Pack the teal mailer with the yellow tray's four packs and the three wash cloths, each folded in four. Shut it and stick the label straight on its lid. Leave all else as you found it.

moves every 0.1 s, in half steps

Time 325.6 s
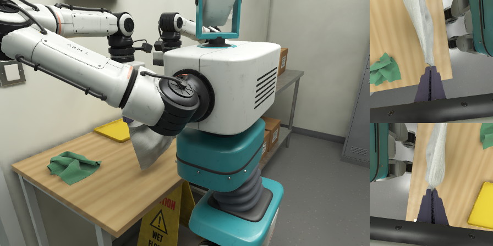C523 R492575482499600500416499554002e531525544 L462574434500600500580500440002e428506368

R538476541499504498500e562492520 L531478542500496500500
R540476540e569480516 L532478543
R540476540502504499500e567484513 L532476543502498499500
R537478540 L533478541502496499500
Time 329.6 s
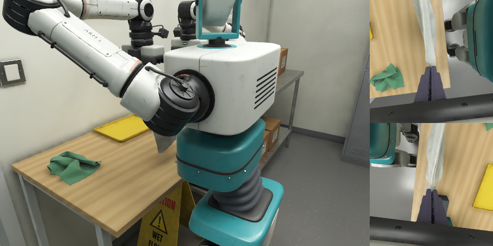C523 R507567497500600500418500557002e554524549 L473566448500600500582500443002e434498384

hold
hold
hold
hold
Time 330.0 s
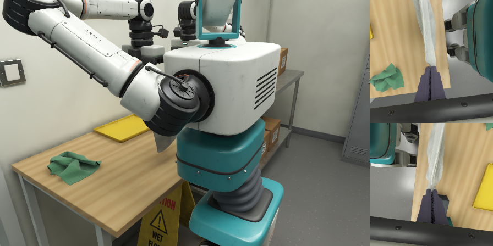C523 R507567497500600500418500557002e554524549 L473566448501600500582500443002e434498384

hold
hold
hold
hold
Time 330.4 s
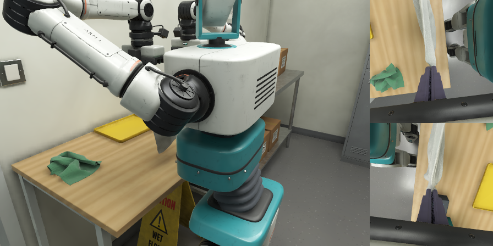C523 R507567497500600500418500557002e554524549 L473566448501600500582500443002e434498384

hold
hold
hold
hold
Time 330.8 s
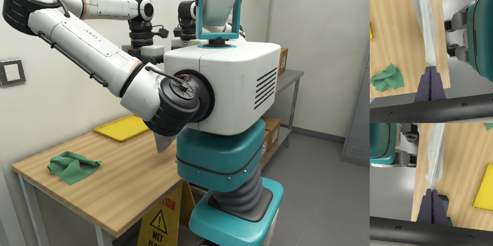C523 R507567497500600500418500557002e554524549 L473566448500600500582500443002e434498384

hold
hold
hold
hold
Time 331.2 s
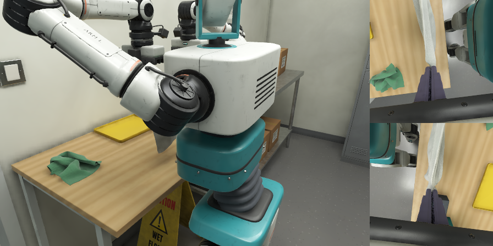C523 R507567497500600500418500557002e554524549 L473566448500600500582500443002e434498384

hold
hold
hold
hold
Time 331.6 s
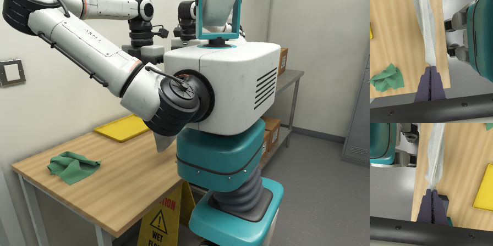C523 R507567497500600500418500557002e554524549 L473566448500600500582500443002e434498384

hold
hold
hold
R500500500500508500500 L500500500500496500500
R500500500500514500500 L500500500500492500500
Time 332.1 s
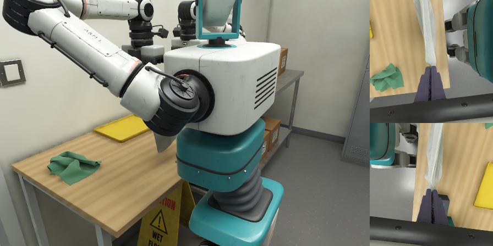C523 R507567497500600500420500560002e554524549 L473566448501600500583500445002e434498384

R500500500502520499500 L500500500498488501500
R500500500502526499500 L500500500498484501500
R500500500500528500500 L500500500500482500500
R500500500500528500500 L500500500500482500500
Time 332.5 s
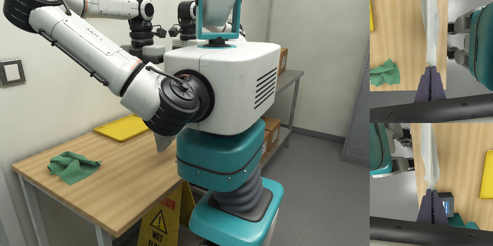C523 R507567497500600500433500574002e554523549 L473566448500600500589500455002e434497384

R500500500500528500500 L499500498500484500500
R500498500500528500500 L499500498500484500500
R501498502500524500500 L502500499500486500500e507490497
R501500502500516500500 L502500499500490500500
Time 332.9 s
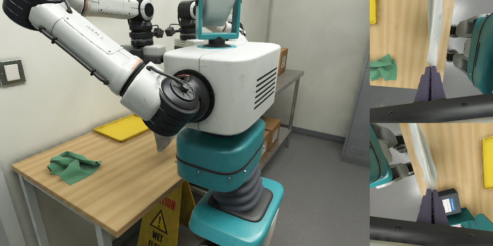C523 R507566497500600500447500585002e555522549 L473566448501600500593500464002e435495383

R500500500500508500500
L497502500498498501500
hold
R501500502 L500500500
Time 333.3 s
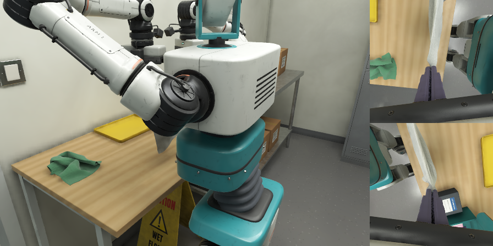C523 R506566496500600500450500586002e555522549 L473566448500600500594500466002e436495383

hold
hold
hold
hold
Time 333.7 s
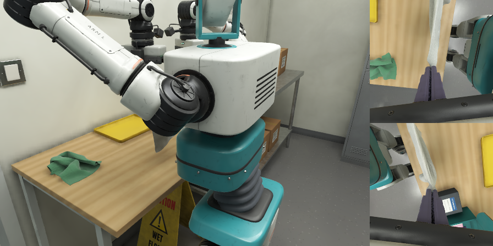C523 R507566496500600500449500586002e555522549 L473566448500600500594500466002e436495383

hold
hold
hold
hold
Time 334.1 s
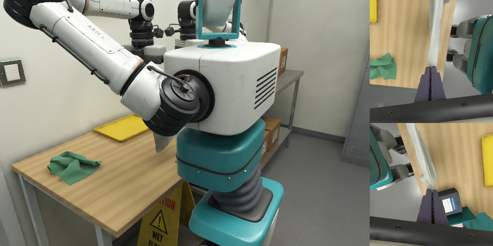C523 R507566496500600500449500586002e555522549 L473566448500600500594500466002e436495383

hold
hold
hold
hold
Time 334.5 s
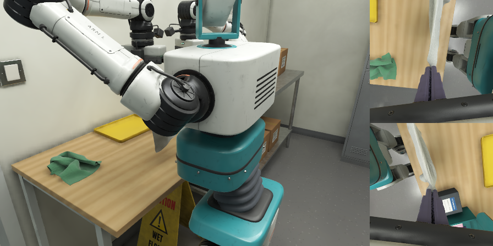C523 R507566496500600500449500586002e555522549 L473566448500600500594500466002e436495383

hold
hold
hold
hold
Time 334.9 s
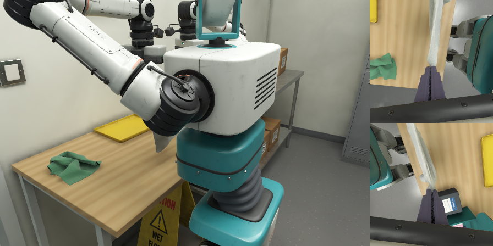C523 R507566496500600500449500586002e555522549 L473566448500600500594500466002e436495383

hold
hold
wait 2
R498508501500494500500 L499506498500504500500
R498516501500486500500 L498514501500508500500
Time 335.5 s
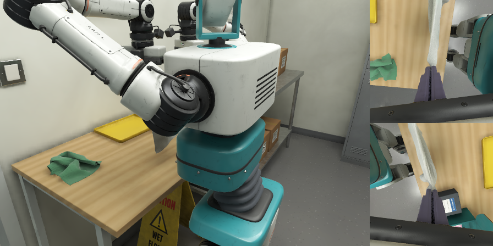C523 R506568496500600500446500584002e555523549 L473567448500600500593500464002e435495383

R498524501500478500500e504508502 L497524503500512500500
R496528501500472500500 L497530503498518501500
R494532502500470500500 L498534504500520500500
R493534503500470500500 L497536505500518500500
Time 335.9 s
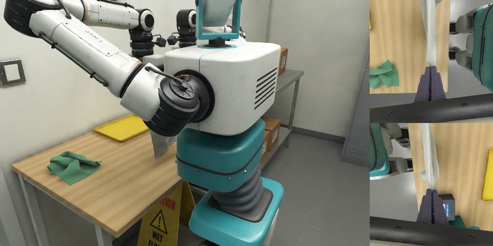C523 R505574497500600500430500571002e555526550 L472574449500600500588500452002e433499385

R488538504500472500500 L492538509500516500500
R483542508501474502500 L484540513500516500500e490520513
R477542513501480502500 L477542516500512500500e490520510
R473540517500488500500 L474540518
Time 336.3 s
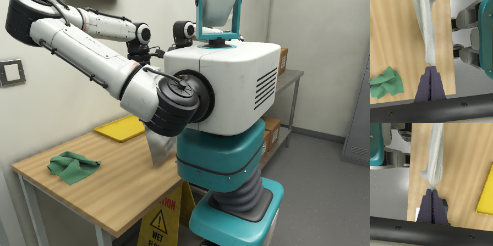C523 R501583499500600500419500558002e554531551 L468583452500600499583499444002e431504388

R469538519 L471538521500502500500
R471534521 L471534521
R475528517 L475526517501502502500
R483520511 L483520511
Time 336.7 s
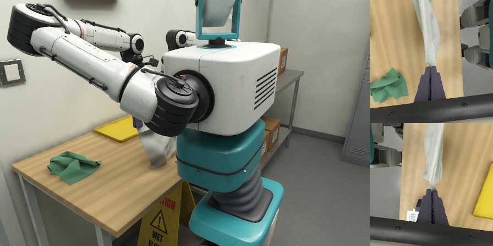C523 R495590503501600500418501557002e552535551 L463590456500600499582500443002e429509391

R491510505 L492510506
R497502503
L500500500
hold
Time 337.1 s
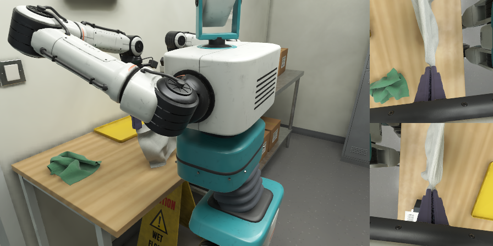C523 R495591504500600500418500557002e552536551 L462591457500600500582500443002e429509391

hold
R500500500500498500500
hold
hold
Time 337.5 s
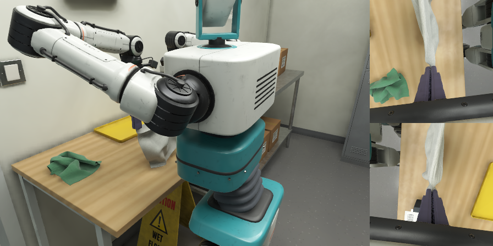C523 R495591504500600500418500557002e552536551 L462591457500600500582500443002e429509391

hold
hold
hold
hold
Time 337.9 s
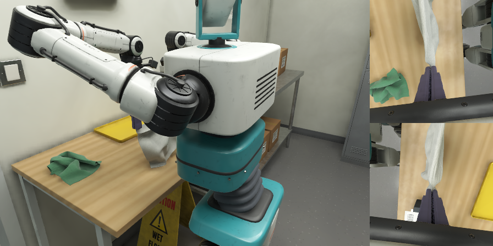C523 R495591504500600500418500557002e552536551 L462591457500600500582500443002e429509391

hold
hold
hold
R495508504 L494508502
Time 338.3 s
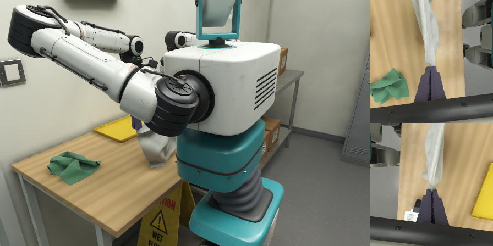C523 R495591504500600500418500557002e552536551 L462591457500600500582500443002e429509391

R488520507 L488520507
R480530513 L478530515
R474534518 L472534520
R468534521 L469534522e495516509
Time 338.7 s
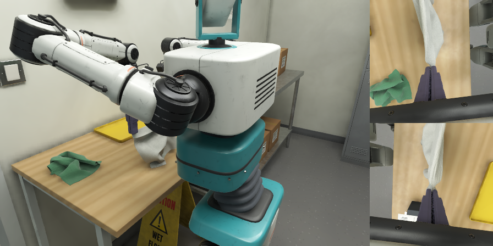C523 R491597507501600500418501557002e550539551 L458597460500600499582500443002e427513393

R466532522 L466534522
R465532523 L465532523
R465532523 L468532523
R466530525e489508499 L466530525
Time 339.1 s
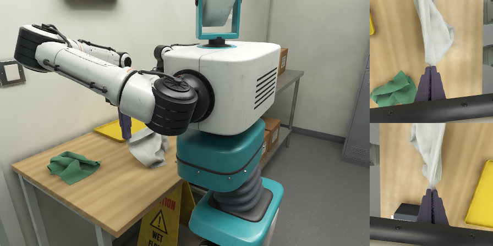C523 R482605512501600500418501557002e547542551 L450605465500600499582500443002e426518396

R465530523e486504498 L465530523
R465530523 L465530523
R465530523 L465532523
R466530525 L465532523
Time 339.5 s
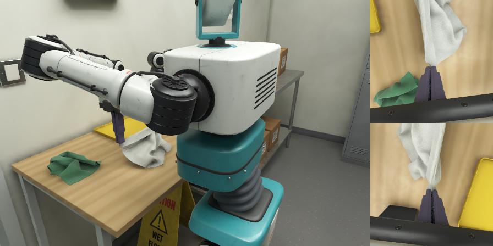C523 R475612518501600500418501557002e543544550 L442612471500600499582500443002e426524400

R466530525 L466530525
R465532523 L466530525e504520517
R465530523 L465530523e504520517
R465530523 L465530523e504524517
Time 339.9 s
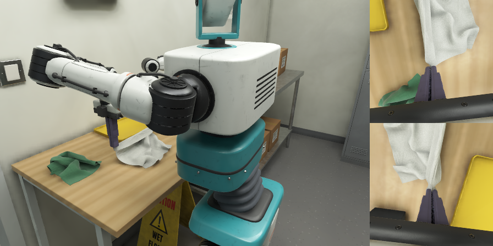C523 R467619523501600500418501557002e538547549 L434619476500600499582499443002e427529404

R466530525 L465530523e505526519
R466532522 L465532523e508524522
R466530522 L466530522e508524519
R472524520 L474524518
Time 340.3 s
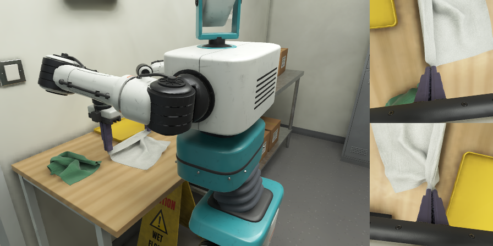C523 R460626528501600500418501557002e532550547 L427625481500600499582499443002e428535409

R480516513 L483516514
R491508508 L491508508
hold
hold
hold
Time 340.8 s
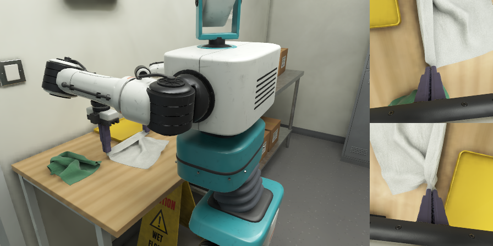C523 R458627530500600500418500557002e530551546 L425627482500600500582500443002e429538411

hold
R500500500500500500526 L500500500500500500526
hold
hold
hold
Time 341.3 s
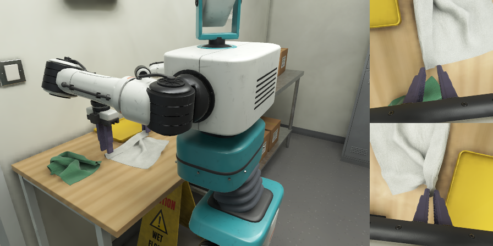C523 R458627530500600500418500557010e531551546 L425627482500600500582500443028e429537411

hold
hold
hold
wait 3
R500486500500500500492 L498486501500500500493
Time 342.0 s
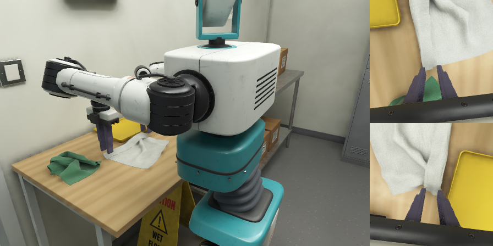C523 R458627530500600500418500557028e531551546 L425627482500600500582500443028e429537411

R502472499500500500506 L500472500500500500506
R509462495500496500500 L509460495500498500500
R518458491500490500510 L522458490500496500510
R528470487500484500500 L537470486500494500500
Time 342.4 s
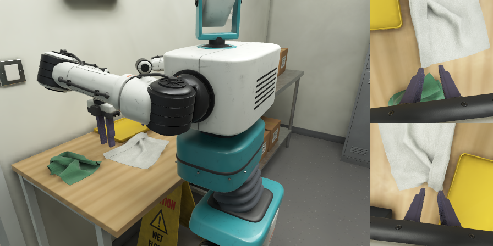C523 R460619528500600500416500554031e533548547 L427619481500600500583500444035e428533409

R533488484500482500500 L549486478499492498503e496474483
R526496487500486500500 L554496477499492498500e498476488
R518498491500490500500 L557498478500492500500
R515500493499492498500 L555500476500492500500
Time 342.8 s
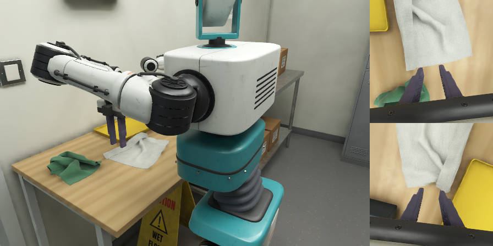C523 R466618525500600500410499544038e537547548 L440617476499600500587501450038e428528406

R515502493499492498500 L554498477499492498500
R517502492500492500500 L554498477499492498503
R519502492500490500503e514492504 L555500476500490500500
R530506486500482500500 L555508476500490500500
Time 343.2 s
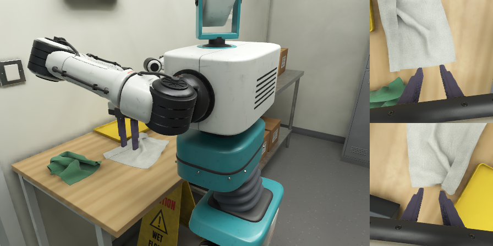C523 R469618524500600500407500538038e540546549 L451617471499600500589501455041e428525404

R539514482500476500500 L551516477500490497500e504494505
R537530483499476498500 L543530481499490498500
R526538487499478498500 L537540486500490500500
R517534492500482500500 L527538489499492498500
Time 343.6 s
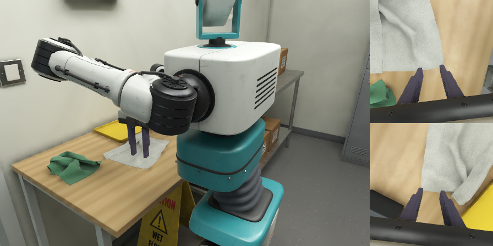C523 R477624520500600500402500521041e545548550 L461623467499600500593501462041e428526406

R509524495500488500500 L517526492
R506514498500494500500 L507514497502498499500
hold
R500500500
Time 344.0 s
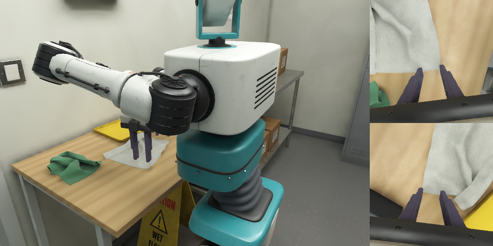C523 R478627519500600500401500515041e546550550 L463627466500600500593500465041e428528407

hold
L500500500
R500506500500502500500 L498506501
R500514503500504500500 L498516501
R500524503500506500500 L498524501498498501500
R500530503500506500500 L497528503
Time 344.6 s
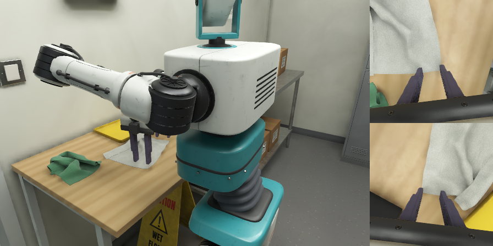C523 R478630520500600500402500518041e546551550 L463630466500600500594500465041e428530408

R501528502500504500500 L500526503
R500522500 L498522501
R500516500 L498516501
R500510500 L500512500e501498502
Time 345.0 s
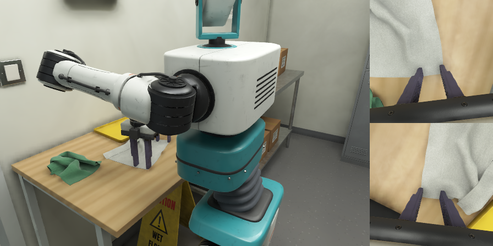C523 R478635520500600500402500520041e546553550 L462635466500600500594500465041e429533409

R500508500
hold
hold
R500508500500500500494 L500506500500500500494
hold
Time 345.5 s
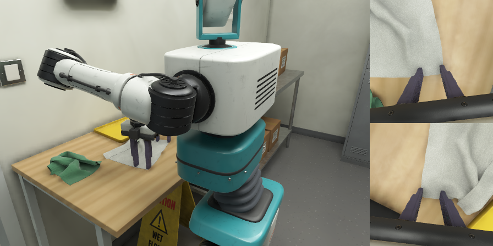C523 R478635520500600500402500520041e546553550 L462635466500600500594500465041e429532409

hold
hold
hold
hold
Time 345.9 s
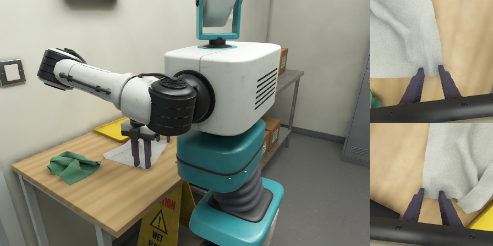C523 R478635520500600500402500520036e545553550 L462635466500600500594500465036e429532409

R500508500500500500494 L500506500500500500494
hold
hold
hold
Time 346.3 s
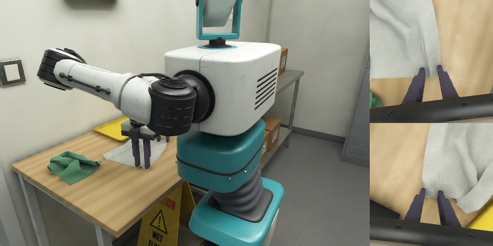C523 R478635520500600501402499520030e545553550 L462635466500600500594500465030e429532409

R501508502499500498493 L500506500500500500494
hold
hold
hold
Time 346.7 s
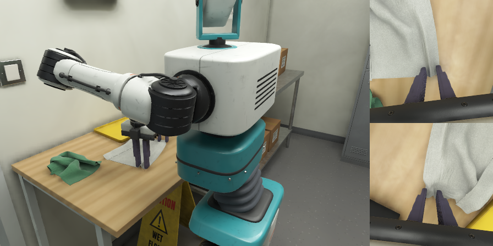C523 R478635520500600500402500520023e545553550 L462635466500600500594500466024e429532409

R501508502500500500494 L499506498499500498493
hold
R503508500
hold
R503508500499500498494 L499506498500500500494
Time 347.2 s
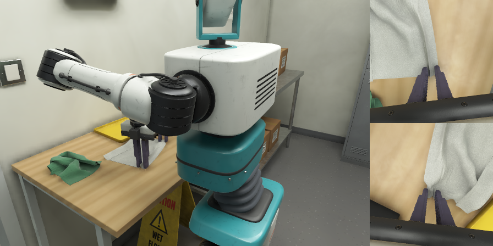C523 R478635520499600500402499520017e546553550 L462635466500600500594500466017e429532409

hold
hold
hold
R503508500502500499496 L500506500498500501497
